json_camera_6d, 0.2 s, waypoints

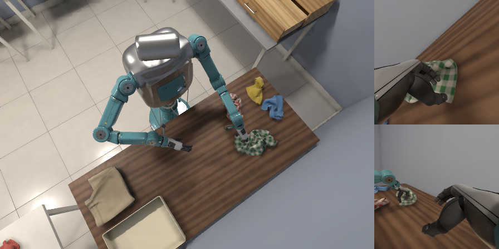R -8 118 1286, 58 -1 81, 71 49 -50, 70, tips 15 4 124, 21 89 125, 4 89 126. L 385 99 1489, 1 30 95, -69 -69 22, 36, tips 15 -21 124, 21 -72 126, 4 -73 126. Base. Camera 1487, 0 -29 -96
{"right": {"position": [-0.008, 0.118, 1.286], "rotation": [0.396, -0.869, -0.296, 0.709, 0.495, -0.503], "gripper": 0.070, "thumb": [0.015, 0.004, 0.124], "index": [0.021, 0.089, 0.125], "middle": [0.004, 0.089, 0.126]}, "left": {"position": [0.385, 0.099, 1.489], "rotation": [-0.722, 0.662, -0.201, -0.692, -0.686, 0.224], "gripper": 0.036, "thumb": [0.015, -0.021, 0.124], "index": [0.021, -0.072, 0.126], "middle": [0.004, -0.073, 0.126]}, "base": [0.000, 0.000, 0.000]}

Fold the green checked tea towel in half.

{"right": {"position": [-0.008, 0.118, 1.286], "rotation": [0.396, -0.869, -0.296, 0.709, 0.495, -0.503], "gripper": 0.070, "thumb": [0.015, 0.005, 0.124], "index": [0.021, 0.090, 0.125], "middle": [0.004, 0.090, 0.126]}, "left": {"position": [0.385, 0.103, 1.502], "rotation": [-0.722, 0.662, -0.201, -0.692, -0.686, 0.225], "gripper": 0.036, "thumb": [0.015, -0.021, 0.124], "index": [0.021, -0.072, 0.126], "middle": [0.004, -0.073, 0.126]}, "base": [0.000, 0.000, 0.000]}
